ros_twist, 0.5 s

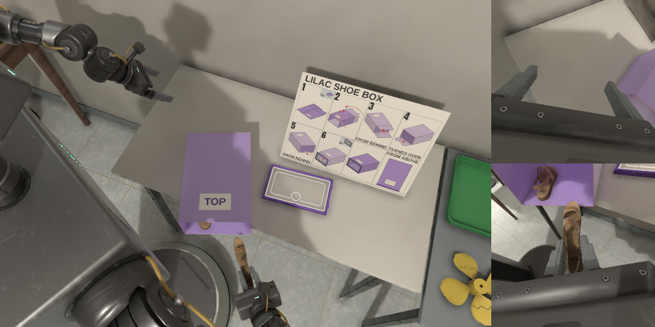R 277 -230 803, 33 77 -54, 92 -39 0, 23. L 461 359 944, 62 -17 -77, -26 -97 0, 110. Base. Camera 162 -365 1798, 31 35 -88, 73 -69 -1

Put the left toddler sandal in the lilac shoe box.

right_twist: {linear: {x: 0.077, y: 0.167, z: -0.016}, angular: {x: 0.01, y: -0.02, z: -0.24}}
right_gripper: {position: 0.019}
left_twist: {linear: {x: 0.000, y: 0.000, z: 0.000}, angular: {x: 0.00, y: 0.00, z: 0.00}}
left_gripper: {position: 0.110}
cmd_vel: {linear: {x: 0.000, y: 0.000}, angular: {z: 0.000}}
